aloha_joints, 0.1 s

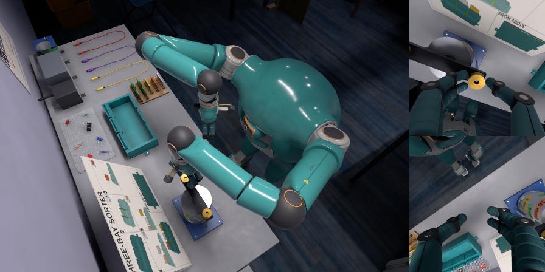R joints 130 60 -61 128 120 -97 48, 320 -79 217, 0 -1 -100, 59 81 0, 37, tips 0 -27 146, 12 27 147, -12 27 147. L joints 132 47 -78 93 -71 94 2, 484 20 189, 1 0 -100, 26 -96 0, 31, tips 0 25 145, 12 -24 147, -12 -24 146. Torso joints 379. Base. Camera 648 342 1007, -32 -43 -84, -81 59 0
[2.299, 0.813, -1.362, 1.627, -1.240, 1.632, 0.027, 0.25, 0.000, 0.025, 0.145, 0.012, -0.024, 0.147, -0.012, -0.024, 0.146, 2.267, 1.039, -1.073, 2.239, 2.100, -1.687, 0.839, 0.29, 0.000, -0.027, 0.146, 0.012, 0.027, 0.147, -0.012, 0.027, 0.147, 0.379, 0.000, 0.000, 0.000]

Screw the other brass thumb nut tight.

[2.322, 0.816, -1.399, 1.621, -1.216, 1.611, 0.467, 0.25, 0.000, 0.024, 0.145, 0.012, -0.024, 0.147, -0.012, -0.023, 0.147, 2.266, 1.039, -1.073, 2.239, 2.099, -1.687, 0.838, 0.30, 0.000, -0.027, 0.146, 0.012, 0.027, 0.147, -0.012, 0.027, 0.147, 0.380, 0.000, 0.000, 0.000]
